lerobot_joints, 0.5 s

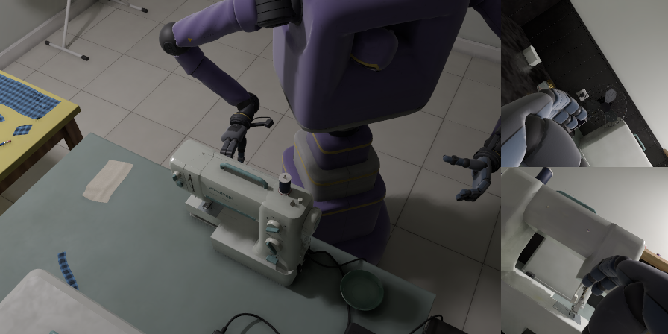R joints -47 55 -33 118 100 88 -40, 181 -414 863, 65 -30 -70, 51 -51 69, 83, tips 17 -11 104, 26 92 107, 7 92 107. L joints 45 40 -75 89 27 25 126, 490 64 1014, -12 -98 17, -99 14 9, 83, tips 17 11 104, 26 -92 107, 7 -92 107. Torso joints 414. Camera 1028 -543 1897, -62 13 -78, 25 97 -4
{"right_j1.pos": -47.3, "right_j2.pos": 54.8, "right_j3.pos": -33.4, "right_j4.pos": 118.4, "right_j5.pos": 99.6, "right_j6.pos": 88.2, "right_j7.pos": -39.6, "right_grip.pos": 100, "right_thumb_x.pos": 16.7, "right_thumb_y.pos": -11.4, "right_thumb_z.pos": 104.0, "right_index_x.pos": 26.3, "right_index_y.pos": 92.0, "right_index_z.pos": 106.6, "right_middle_x.pos": 7.2, "right_middle_y.pos": 92.0, "right_middle_z.pos": 106.6, "left_j1.pos": 45.1, "left_j2.pos": 40.5, "left_j3.pos": -74.7, "left_j4.pos": 89.1, "left_j5.pos": 27.2, "left_j6.pos": 24.8, "left_j7.pos": 125.5, "left_grip.pos": 100, "left_thumb_x.pos": 16.7, "left_thumb_y.pos": 10.8, "left_thumb_z.pos": 104.2, "left_index_x.pos": 26.3, "left_index_y.pos": -91.7, "left_index_z.pos": 106.6, "left_middle_x.pos": 7.2, "left_middle_y.pos": -91.7, "left_middle_z.pos": 106.6, "t1.pos": 413.6}

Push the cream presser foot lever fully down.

{"right_j1.pos": -42.0, "right_j2.pos": 51.9, "right_j3.pos": -33.5, "right_j4.pos": 110.3, "right_j5.pos": 100.5, "right_j6.pos": 83.5, "right_j7.pos": -36.4, "right_grip.pos": 100, "right_thumb_x.pos": 16.5, "right_thumb_y.pos": -11.4, "right_thumb_z.pos": 104.2, "right_index_x.pos": 26.3, "right_index_y.pos": 92.1, "right_index_z.pos": 106.5, "right_middle_x.pos": 7.2, "right_middle_y.pos": 92.3, "right_middle_z.pos": 106.7, "left_j1.pos": 45.1, "left_j2.pos": 40.5, "left_j3.pos": -74.7, "left_j4.pos": 89.1, "left_j5.pos": 27.2, "left_j6.pos": 24.8, "left_j7.pos": 125.5, "left_grip.pos": 100, "left_thumb_x.pos": 16.7, "left_thumb_y.pos": 10.8, "left_thumb_z.pos": 104.2, "left_index_x.pos": 26.3, "left_index_y.pos": -91.7, "left_index_z.pos": 106.6, "left_middle_x.pos": 7.2, "left_middle_y.pos": -91.7, "left_middle_z.pos": 106.6, "t1.pos": 413.6}
